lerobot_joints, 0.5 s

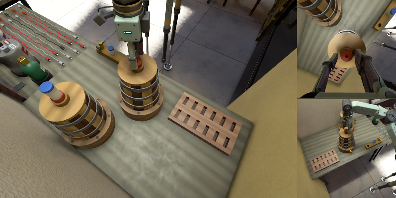R joints 15 121 -83 68 -63 106 129, 737 233 310, 1 1 -100, -94 -34 -1, 50. Torso joints 608. Base. Camera 1010 405 652, -41 -19 -89, -41 91 -1
{"j1.pos": 14.7, "j2.pos": 120.8, "j3.pos": -82.8, "j4.pos": 67.5, "j5.pos": -63.4, "j6.pos": 106.3, "j7.pos": 129.1, "grip.pos": 41, "t1.pos": 608.2, "forward.pos": 0.0, "left.pos": 0.0, "turn_left.pos": 0.0}

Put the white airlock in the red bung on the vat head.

{"j1.pos": 34.9, "j2.pos": 117.7, "j3.pos": -74.3, "j4.pos": 85.0, "j5.pos": -58.7, "j6.pos": 102.4, "j7.pos": 133.1, "grip.pos": 41, "t1.pos": 607.0, "forward.pos": 0.0, "left.pos": 0.0, "turn_left.pos": 0.0}
